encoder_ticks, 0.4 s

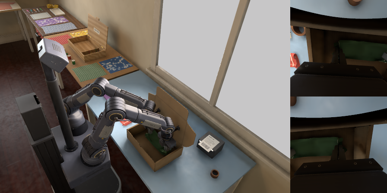R joints -4 16 -33 99 -8 53 -24, 425 -408 37, 11 0 -99, 0 -100 0, 2. L joints -60 66 -14 55 -5 73 54, 425 -243 37, 10 0 -99, 0 -100 0, 2. Torso joints 345. Base. Camera -158 -943 1070, 47 62 -63, 81 -58 3
2004,2231,1677,3174,1960,2650,1775,2,1368,2801,1894,2669,1994,2874,2661,2,345,0,0,2048

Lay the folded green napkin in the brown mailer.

1991,2261,1648,3168,1990,2631,1753,3,1379,2815,1894,2663,1993,2862,2655,3,344,0,0,2048
